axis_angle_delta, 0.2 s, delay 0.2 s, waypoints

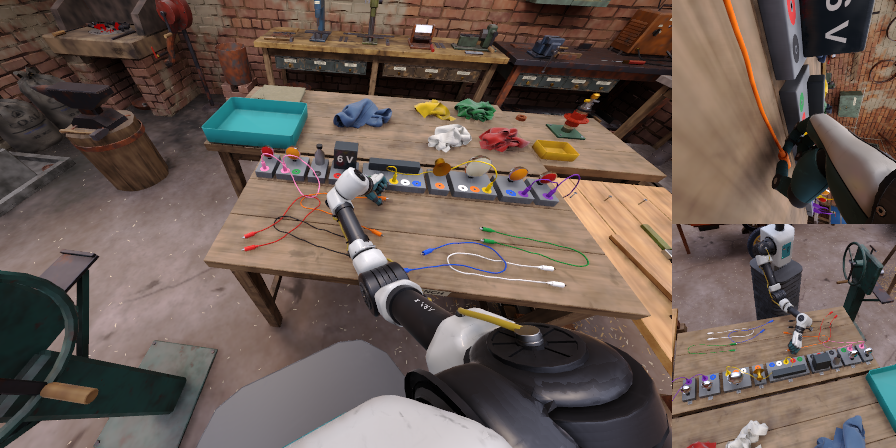R 573 -438 813, -31 -60 -73, 89 -46 0, 3, tips 18 33 106, 19 58 108, 7 45 65, -10 41 58, -22 41 53. Base. Camera 101 -35 1391, 57 -27 -78, -39 -92 3

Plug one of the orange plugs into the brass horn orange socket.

position: -5.4 -4.7 3.1; gripper: 0.0; thumb: 0.1 1.1 -0.5; index: 0.2 -1.1 -0.6; middle: 0.0 0.1 -0.2; ring: 0.0 0.1 -0.2; little: 0.0 0.1 -0.1
base: 0.0 0.0 0.0
